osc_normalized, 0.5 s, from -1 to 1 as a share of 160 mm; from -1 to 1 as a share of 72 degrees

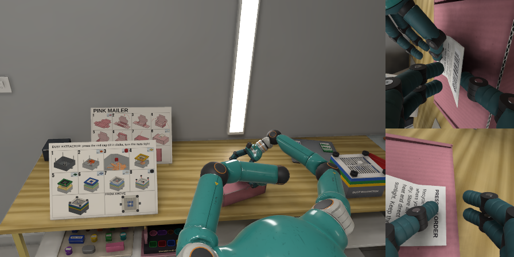R 640 -247 91, 15 78 -60, 97 1 25, 28, tips 0 -22 145, 12 23 147, -12 23 146. L 537 -243 112, 82 2 -57, -57 -1 -82, 17, tips 0 19 147, 12 -15 147, -12 -16 146. Base. Camera -354 469 944, 79 -39 -48, -43 -90 3

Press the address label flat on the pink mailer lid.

[0.000, 0.000, 0.000, 0.000, 0.000, 0.000, 0.35, 0.000, -0.016, 0.003, 0.000, 0.000, 0.000, 0.000, 0.000, 0.000, -0.037, -0.001, 0.010, 0.000, 0.000, 0.000, 0.56, 0.000, 0.011, -0.001, 0.000, 0.000, 0.000, 0.000, 0.000, 0.000, 0.000, 0.000, 0.000]
